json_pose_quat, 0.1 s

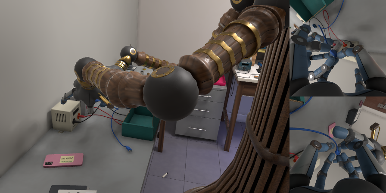R 660 91 988, 26 82 -52, 46 37 81, 34, tips 0 -28 179, 26 1 178, 1 26 178, -27 0 179. L 692 104 982, 22 -65 -73, -23 69 -68, 2, tips 0 10 163, 116 1 177, -2 -11 162, -116 0 177. Base. Camera 329 1040 1465, 13 -90 -42, -98 -17 5
{"right": {"position": [0.660, 0.091, 0.988], "rotation": [0.007, -0.273, -0.827, -0.491], "gripper": 0.034, "thumb": [0.000, -0.028, 0.179], "index": [0.026, 0.001, 0.178], "middle": [0.001, 0.026, 0.178], "ring": [-0.027, 0.000, 0.179]}, "left": {"position": [0.692, 0.104, 0.982], "rotation": [0.058, -0.149, 0.918, -0.362], "gripper": 0.002, "thumb": [0.000, 0.010, 0.163], "index": [0.116, 0.001, 0.177], "middle": [-0.002, -0.011, 0.162], "ring": [-0.116, 0.000, 0.177]}, "base": [0.000, 0.000, 0.000]}

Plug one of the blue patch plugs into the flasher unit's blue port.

{"right": {"position": [0.660, 0.091, 0.987], "rotation": [0.009, -0.275, -0.827, -0.490], "gripper": 0.029, "thumb": [0.000, -0.023, 0.179], "index": [0.024, 0.000, 0.179], "middle": [-0.001, 0.024, 0.179], "ring": [-0.022, 0.000, 0.179]}, "left": {"position": [0.691, 0.104, 0.983], "rotation": [0.059, -0.149, 0.918, -0.363], "gripper": 0.000, "thumb": [0.000, -0.002, 0.153], "index": [0.115, 0.000, 0.177], "middle": [0.001, 0.008, 0.146], "ring": [-0.115, 0.000, 0.178]}}
